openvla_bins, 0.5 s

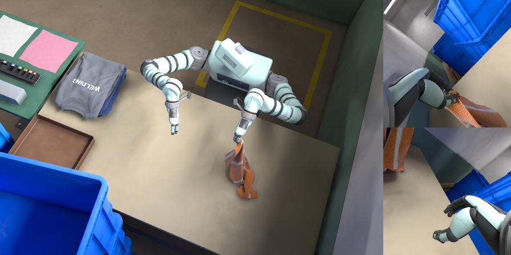R -79 -4 1825, -5 47 88, 0 88 -47, 44, tips 13 11 105, 17 68 106, 4 68 105. L 198 53 1711, -11 61 78, 36 -71 61, 1, tips 11 -27 105, 18 -40 105, 3 -42 106. Base. Camera 2671, 5 -47 -88

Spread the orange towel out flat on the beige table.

128 128 129 128 128 128 141 128 128 128 128 128 128 128 128 128 130 112 98 128 128 128 1 128 128 128 128 128 128 128 128 128 128 128 128
